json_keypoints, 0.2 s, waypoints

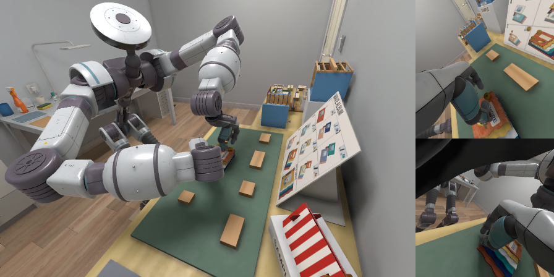R 645 -123 37, -30 30 -91, -63 65 42, 5, tips 21 46 153, 29 71 155, 6 70 154. L 707 6 56, 0 -5 -100, 5 -100 5, 21, tips 24 -30 133, 25 -87 135, 9 -54 93. Camera 1048 -542 506, -54 65 -53, 80 60 -7
{"right": {"points": [680.6, -158.6, 146.3, 652.5, -131.2, 32.3, 637.0, -115.1, 42.6], "thumb": [20.9, 45.6, 153.5], "index": [29.4, 70.6, 154.6], "middle": [5.8, 70.5, 154.0]}, "left": {"points": [706.3, 11.9, 176.3, 708.0, -14.6, 57.5, 705.8, 25.9, 55.4], "thumb": [23.6, -29.7, 133.4], "index": [25.1, -87.3, 135.4], "middle": [8.7, -54.1, 92.8]}}

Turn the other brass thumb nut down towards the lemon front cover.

{"right": {"points": [681.2, -158.7, 145.6, 653.5, -131.7, 31.3, 637.2, -114.7, 42.3], "thumb": [20.7, 44.5, 153.4], "index": [29.4, 70.1, 154.7], "middle": [5.8, 69.8, 154.0]}, "left": {"points": [707.8, 11.7, 171.3, 708.9, -12.4, 52.4, 707.1, 23.3, 50.5], "thumb": [24.1, -33.7, 133.4], "index": [25.6, -83.3, 135.4], "middle": [8.0, -54.5, 92.5]}}
